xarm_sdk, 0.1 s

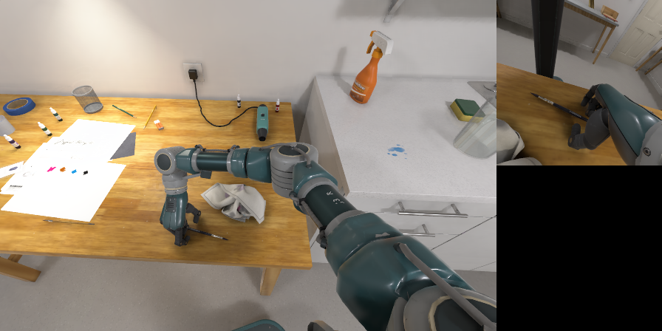R 425 56 0, -15 -23 -96, -84 54 0, 24, tips 16 20 106, 16 74 107, 7 43 74, -10 40 66, -21 39 59. Base. Head -17 50. Camera 128 -24 615, 61 -19 -77, -29 -96 0
arm.set_servo_cartesian([425.4, 55.6, 0.1, 179.9, -16.0, -122.4])
arm.set_gripper_position(212)
arm.move_thumb(16.4, 19.6, 106.3)
arm.move_index(16.4, 74.0, 107.3)
arm.move_middle(6.6, 43.1, 74.0)
arm.move_ring(-9.9, 40.1, 66.1)
arm.move_little(-21.4, 39.4, 59.0)
base.move(0.0, 0.0, 0.0)
head.move(-17.0, 49.9)

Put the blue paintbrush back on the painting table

arm.set_servo_cartesian([424.9, 55.2, 11.8, 179.9, -16.0, -122.5])
arm.set_gripper_position(216)
arm.move_thumb(16.7, 19.3, 106.8)
arm.move_index(16.1, 74.1, 107.2)
arm.move_middle(6.6, 43.1, 73.2)
arm.move_ring(-9.9, 40.2, 65.8)
arm.move_little(-21.3, 39.4, 59.5)
base.move(0.0, -0.1, 0.0)
